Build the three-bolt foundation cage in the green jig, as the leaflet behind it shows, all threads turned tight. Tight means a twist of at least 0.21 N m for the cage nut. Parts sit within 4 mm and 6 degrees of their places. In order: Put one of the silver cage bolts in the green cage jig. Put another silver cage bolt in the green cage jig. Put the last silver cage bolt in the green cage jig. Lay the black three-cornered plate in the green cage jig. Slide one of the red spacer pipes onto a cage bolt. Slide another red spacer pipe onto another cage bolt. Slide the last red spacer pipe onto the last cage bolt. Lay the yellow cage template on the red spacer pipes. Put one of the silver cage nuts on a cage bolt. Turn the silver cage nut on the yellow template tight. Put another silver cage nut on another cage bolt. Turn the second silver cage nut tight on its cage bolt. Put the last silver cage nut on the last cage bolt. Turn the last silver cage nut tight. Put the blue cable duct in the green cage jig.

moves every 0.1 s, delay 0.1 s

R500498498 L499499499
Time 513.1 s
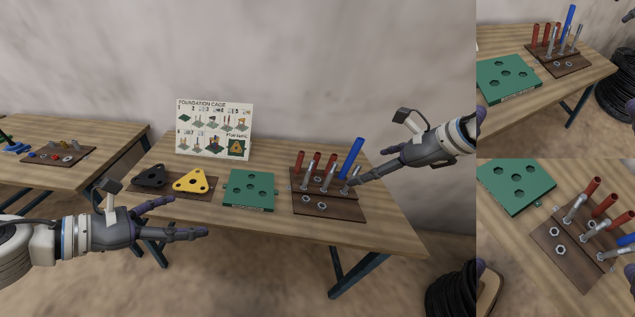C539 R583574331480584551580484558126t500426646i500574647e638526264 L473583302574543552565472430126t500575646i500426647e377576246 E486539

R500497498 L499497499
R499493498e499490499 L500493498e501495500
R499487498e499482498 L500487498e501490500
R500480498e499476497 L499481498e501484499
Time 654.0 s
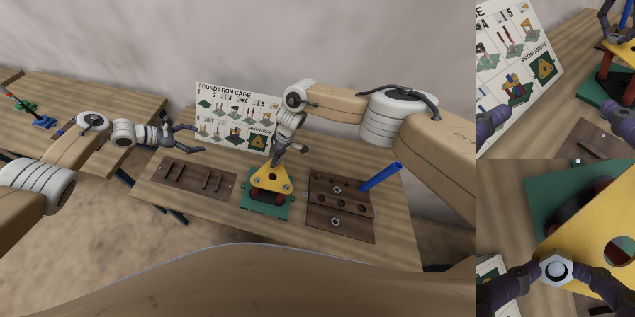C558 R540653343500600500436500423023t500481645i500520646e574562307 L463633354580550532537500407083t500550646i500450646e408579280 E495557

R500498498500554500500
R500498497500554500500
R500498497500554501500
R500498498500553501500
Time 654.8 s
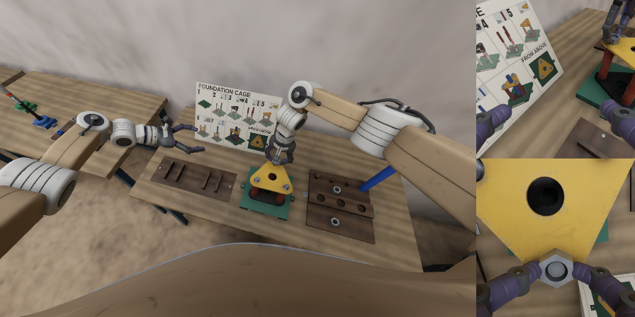C558 R540653343500600500419500558023t500481645i500520646e574568305 L463633354580550532537500407083t500550646i500450646e408579280 E495557

R499497498500527500500
R499497498500520500500
R499498498500516500500
R499497498500514501500
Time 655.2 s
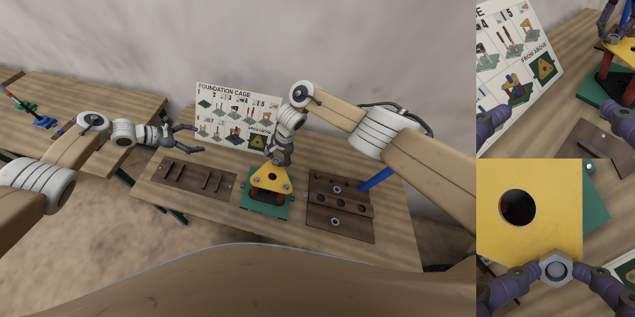C558 R540653343500600500442500581023t500480645i500520646e573569304 L463633354580550532537500407083t500550646i500450646e408579280 E495557

R499497498501514501500
R499497498501514500500
R499497498500515500500
R499497498500515500500
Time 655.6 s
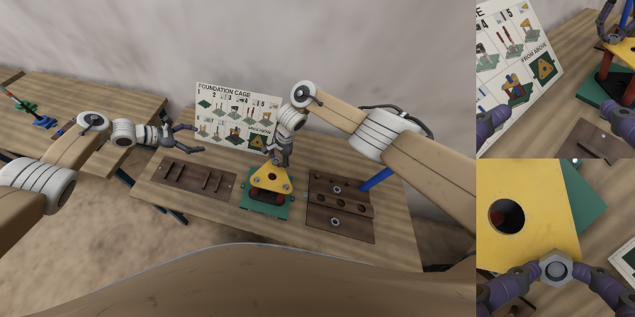C558 R540653343500600500457500590023t500480645i500520646e574570304 L463633354580550532537500407083t500550646i500450646e408579280 E495557

R499497498500515500500
R499497498500514500500
R499497499500511500500
R499497499500508500500
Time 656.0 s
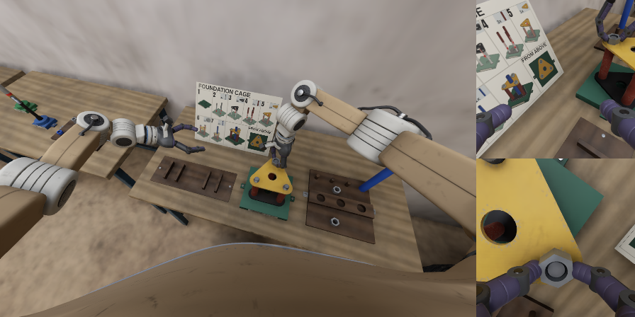C558 R540653343500600500477500597023t500480645i500520646e573570304 L463633354580550532537500407083t500550646i500450646e408579280 E495557

R499497499501506500500
R499497498501505501500
R499497498500506501500
R499497499500506500500
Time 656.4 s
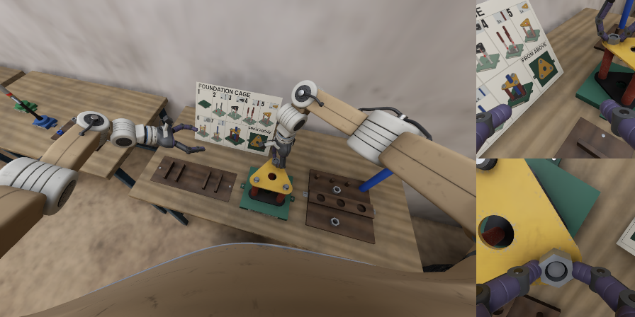C558 R540653343499600500484500599023t500480645i500520646e573571304 L463633354580550532537500407083t500550646i500450646e408579280 E495557

R500498498501498500500
R500498498501496500500
hold
hold
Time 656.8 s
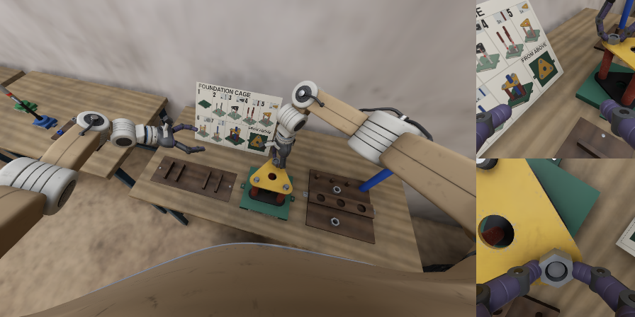C558 R540653343500600501481499598023t500480645i500520646e574571303 L463633354580550532537500407083t500550646i500450646e408579280 E495557

hold
R500498498500505500500
R500497498500508500500
R500497498500510500500
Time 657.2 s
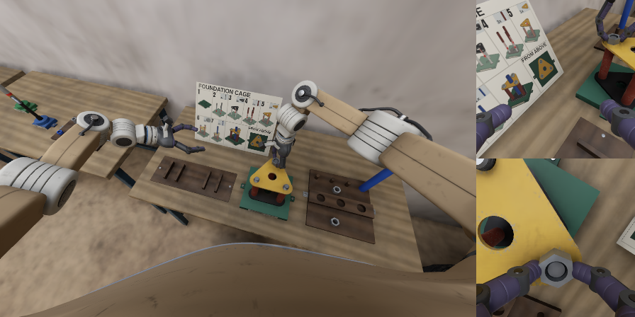C558 R540653343500600501486499599023t500480645i500521646e574571303 L463633354580550532537500407083t500550646i500450646e408579280 E495557

R500497498500510500500
R500497498500509500500
R500497498500508500500
hold
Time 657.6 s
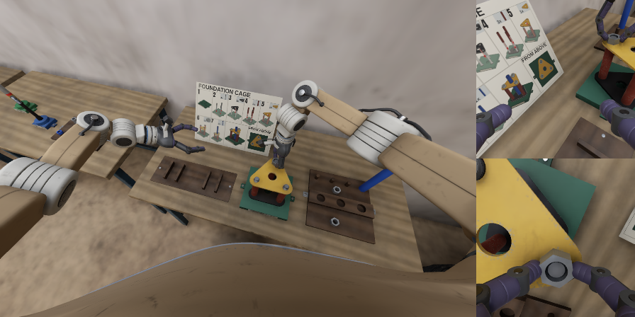C558 R540653342500600500496500600024t500480645i500521646e573571303 L463633354580550532537500407083t500550646i500450646e408579280 E495557

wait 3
Rt500514495i500477491
Rt500499500i500499500
Rt500498500i500502500
Rt500497500i500504500
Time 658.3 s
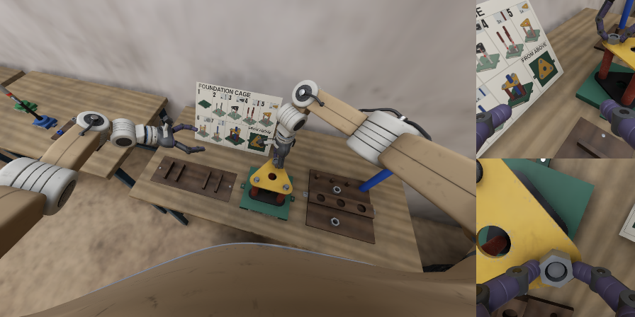C558 R540653343500600500498500600027t500478646i500522647e573571303 L463633354580550532537500407083t500550646i500450646e408579280 E495557

Rt500495500i500505500
Rt500494500i500505500
Rt500496500
hold
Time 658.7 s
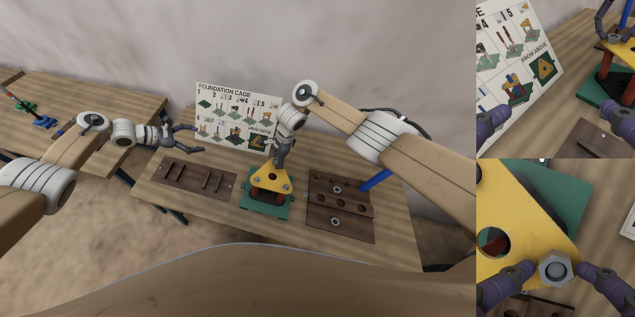C558 R540653343500600500499500600040t500472646i500528647e573571303 L463633354580550532537500407083t500550646i500450646e408579280 E495557

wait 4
R502498497
hold
hold
hold
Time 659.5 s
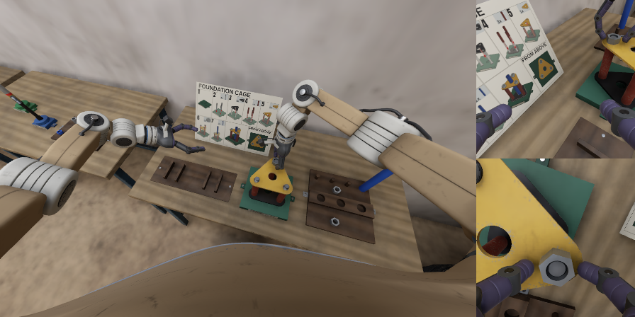C558 R540652342500600500499500600040t500472646i500528647e574571303 L463633354580550532537500407083t500550646i500450646e408579280 E495557

R500486499e503478510
R502475497500497500500t500497501i500503500e509468514
R510476492500488499500e517472510
R515485486499478500500i500502500e522484503
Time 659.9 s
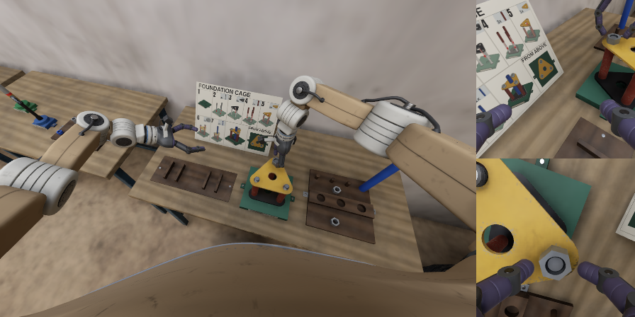C558 R541647342500600501496499600043t500470646i500530647e579563307 L463633354580550532537500407083t500550646i500450646e408579280 E495557

R521492482499468500500t500499500e528484501
R525496480499462500500e530479501
R526499478499459500500e528474501
R526499478499459500500e526478498
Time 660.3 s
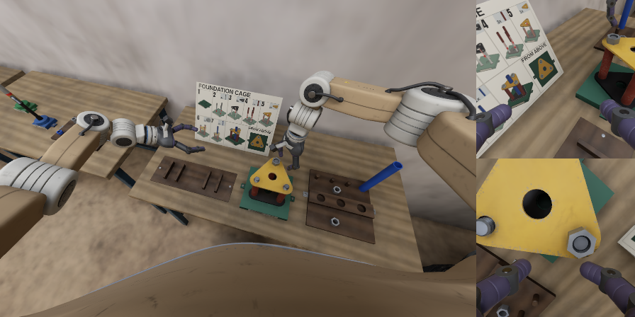C558 R547644337500600501458499591045t500469646i500531647e588558307 L463633354580550532537500407083t500550646i500450646e408579280 E495557

R525498478499459500500e526486494
R525499478499459500500e525492492
R525501478500458500500
R525502479500459500500
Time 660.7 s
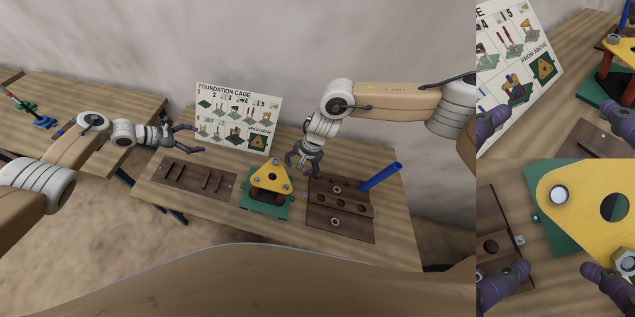C558 R559644327500600500411500545046t500469646i500531647e603551304 L463633354580550532537500407083t500550646i500450646e408579280 E495557

R525504479500459500500
R524507480499459499500
R524511479499459499500
R524514479500459500500
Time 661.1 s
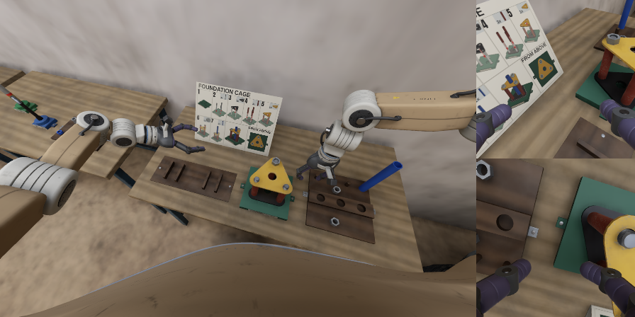C558 R568647320500600500400500495046t500469646i500531647e610550300 L463633354580550532537500407083t500550646i500450646e408579281 E495557

R524517479500459500500
R524520479500459500500
R524522479500459500500
R524523478500459500500
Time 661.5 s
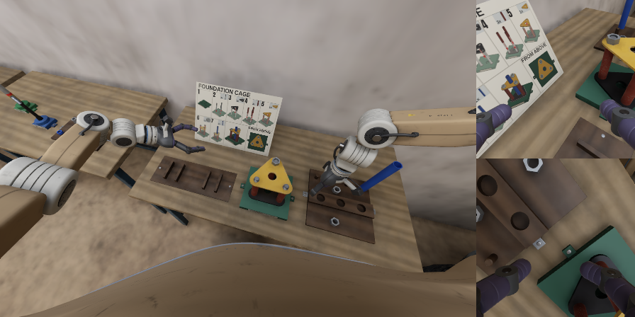C558 R579656311500600500424500435046t500469646i500531647e619553292 L463633354580550532537500407083t500550646i500450646e408579281 E495557

R524522480501459500500
R525523479501458500500
R524522479500459500500
R523522479500459500500
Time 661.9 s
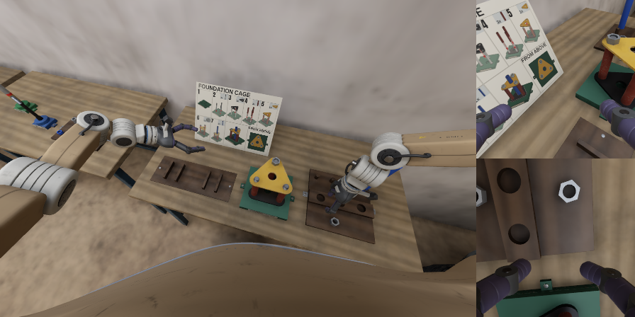C558 R590666303500600500473500404046t500469646i500531647e625556286 L463633354580550532537500407083t500550646i500450646e408579281 E495557

R524523479501458500500e509509485
R523521480501461500500e509511483
R519517483500468500500e506509487
R513512487500476500500e504507491
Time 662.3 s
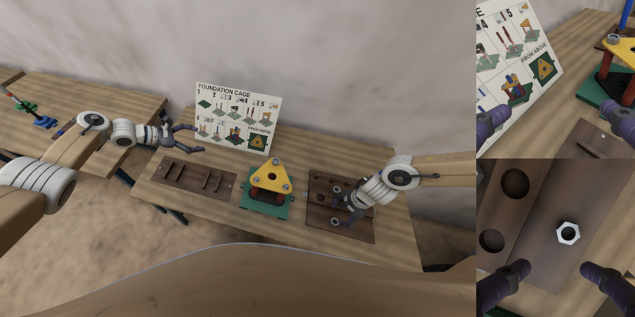C558 R600676295500600500529500404046t500469646i500531647e628560280 L463633354580550532537500407083t500550646i500450646e408579281 E495557

R506505493501487500500
hold
R499498499
R499499499500500500500
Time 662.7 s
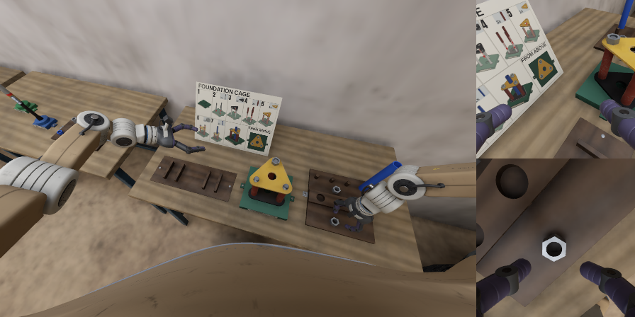C558 R602678293500600500544500410046t500469646i500531647e629560278 L463633354580550532537500407083t500550646i500450646e408579281 E495557

hold
R499500499
R499508499
R499516500
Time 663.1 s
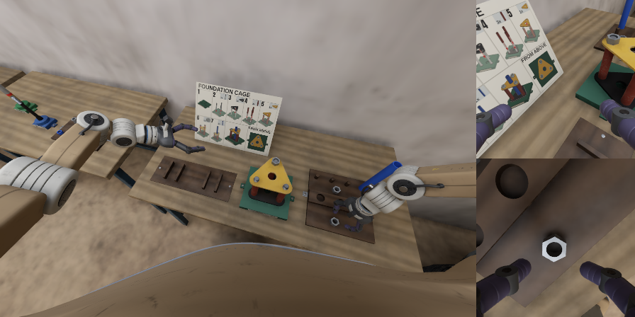C558 R602680293500600500544500410046t500469646i500531647e628562279 L463633354580550532537500407083t500550646i500450646e408579281 E495557

R499519500
R499519501
R499516500
R500512499
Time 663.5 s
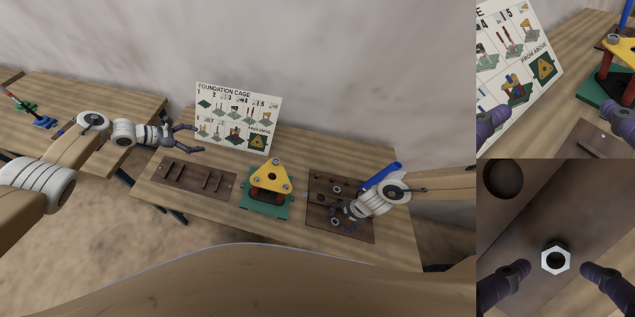C558 R602687293500600500544500410046t500469646i500531647e625566280 L463633354580550532537500407083t500550646i500450646e408579281 E495557

R500509498
R499508499
R499505499
hold
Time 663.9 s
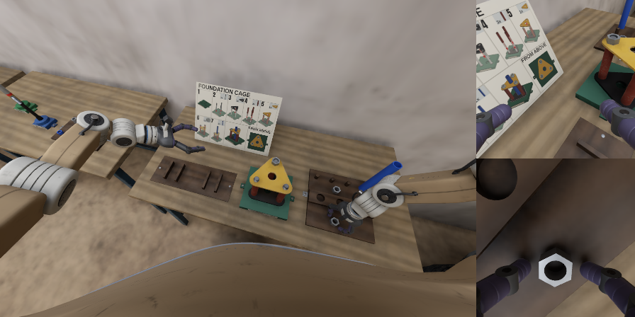C558 R602692293500600500544500410046t500469646i500531647e622570281 L463633354580550532537500407083t500550646i500450646e408579281 E495557

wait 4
R498498500
hold
hold
hold
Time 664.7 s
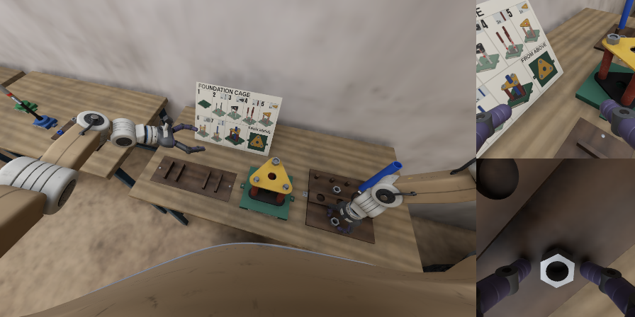C558 R602692293500600500544500410045t500469646i500531647e622570281 L463633354580550532537500407083t500550646i500450646e408579281 E495557

Rt500511500i500489500
Rt500508498i500489498
Rt500504500i500496500
Rt500504500i500496500
Rt500511497i500485495
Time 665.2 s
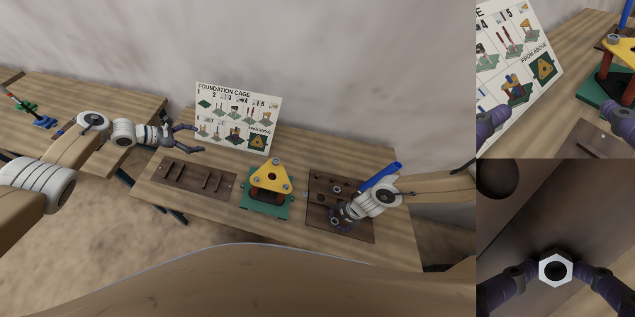C558 R602692294500600500544500410030t500476646i500523646e622570281 L463633354580550532537500407083t500550646i500450646e408579281 E495557

Rt500522491i500469486
Rt500527487i500462479
Rt500524489i500466483
Rt500523490i500467484
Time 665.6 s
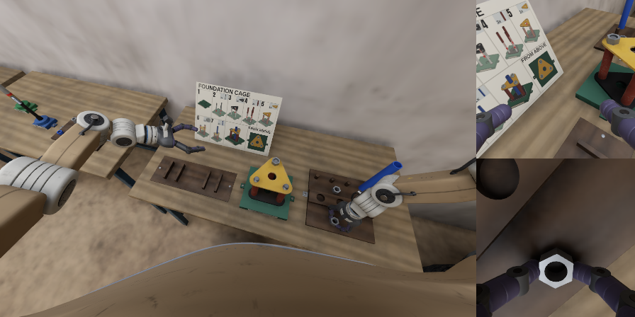C558 R602692293500600500544500410023t500480645i500520645e622570281 L463633354580550532537500407083t500550646i500450646e408579281 E495557

Rt500522491i500468485
Rt500521491i500469486
Ri500470486
Rt500520492i500470487
R499492499t500519492i500471487
R498480500500499500500
R492469502500494500500
R482462505500486500500t500519493i500472488
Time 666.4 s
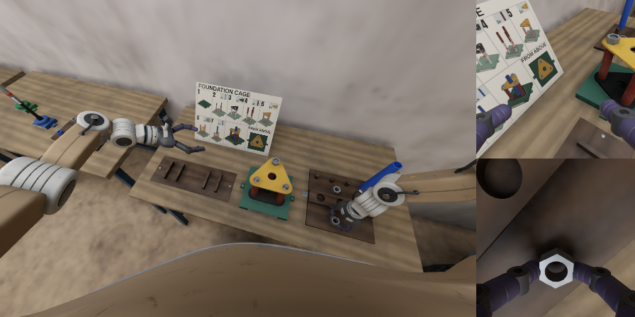C558 R601687294500600500545500411024t500480645i500520646e625566280 L463633354580550532537500407083t500550646i500450646e408579281 E495557

R472458509500479500500
R466458511500475500500
R463458512499473500500
R462457513499471499500t500518493i500473489e482479528
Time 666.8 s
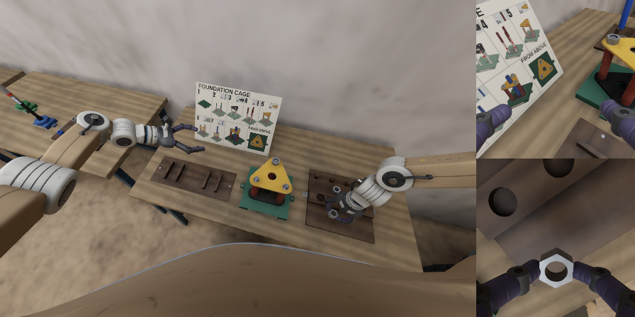C558 R590670298500600501570501428024t500480645i500520646e624557286 L463633354580550532537500407083t500550646i500450646e408579281 E495557

R462457513499471499500t500517493i500474489
R462457513500471500500t500516494i500475490
R460460513500470500500i500476490
R456465514499468500500
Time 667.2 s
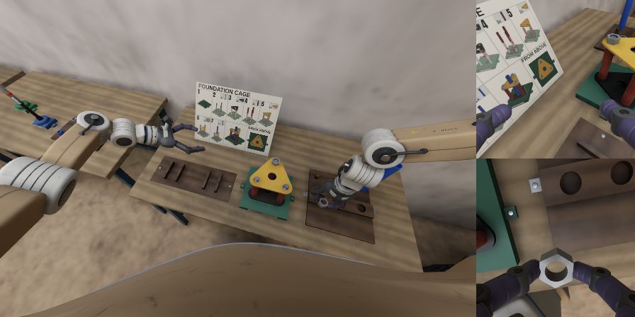C558 R577656303500600501590501457024t500480645i500520646e618551293 L463633354580550532537500407083t500550646i500450646e408579281 E495557

R453474515499466499500
R450481517500463499500
R447489518500460500500t500515494i500477491
R448495517500461500500e447494519
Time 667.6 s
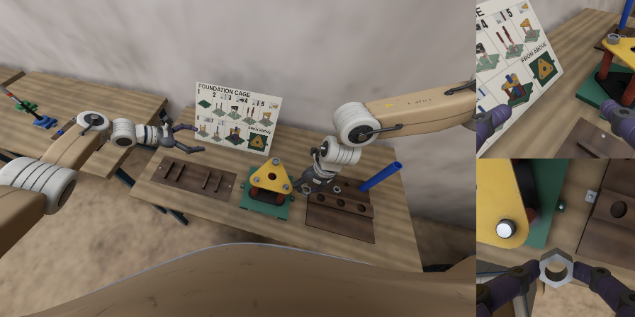C558 R558644309500600500600500505024t500480645i500520646e602545305 L463633354580550532537500407083t500550646i500450646e408579281 E495557

R448499517500461500500e445496515
R448500517500461500500e445496510
R451501516500463501500
R457501515501467501500
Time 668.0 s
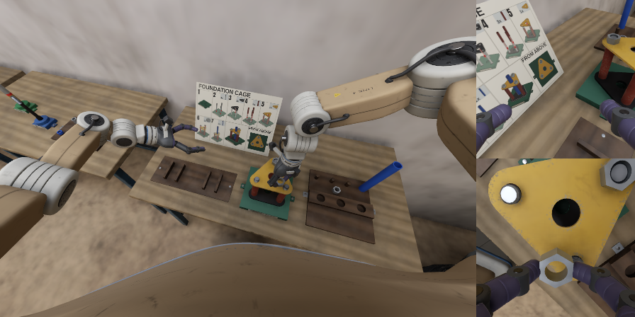C558 R534644318501600499577500563024t500480645i500520646e574543311 L463633354580550532537500407083t500550646i500450646e408579280 E495557

R466504511501473501500
R476508508501480500500
R486508504500489501500
R495504501500495501500
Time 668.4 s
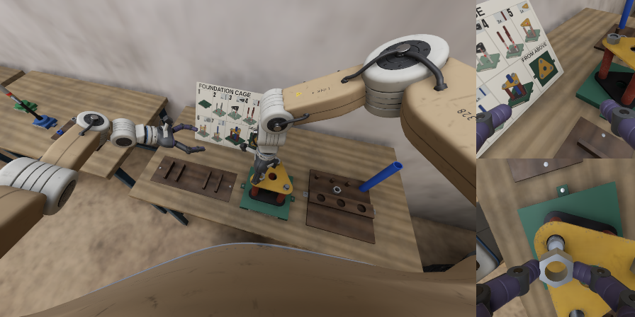C558 R521647322501600500551500586024t500480645i500520646e562544311 L464633354580550532537500407083t500550646i500450646e409579280 E495557

hold
R501498499501500500500
hold
hold
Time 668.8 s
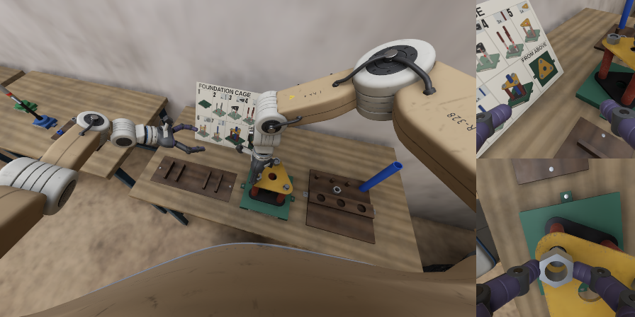C558 R520648323500600500549500587024t500480645i500520646e561545310 L464633354580550532537500407083t500550646i500450646e408579280 E495557

R502499499
R503501499501500501500
R503502499
R503503499
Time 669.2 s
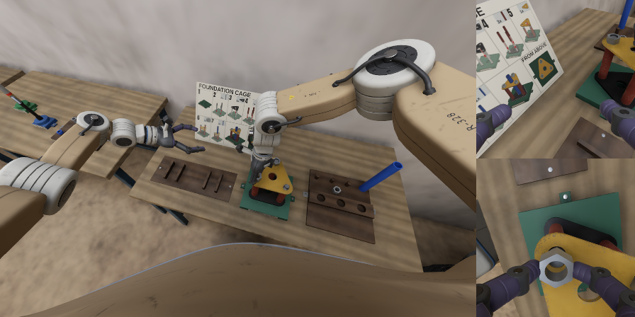C558 R520648323499600501549500587024t500480645i500520646e562545311 L464633354580550532537500407083t500550646i500450646e409579280 E495557

R502503499
R501503499
R501503498
R501503498
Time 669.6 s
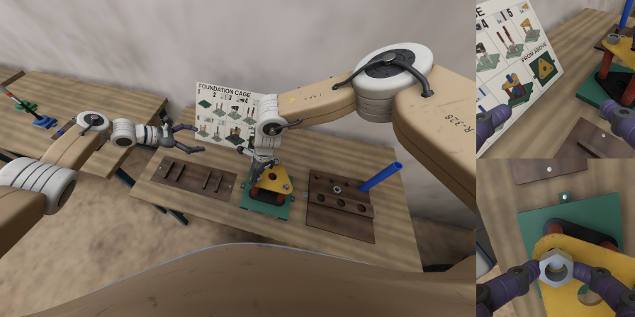C558 R520650323499600501549500587024t500480645i500520646e562546310 L464633354580550532537500407083t500550646i500450646e409579280 E495557

R501502499
R501498499
hold
hold
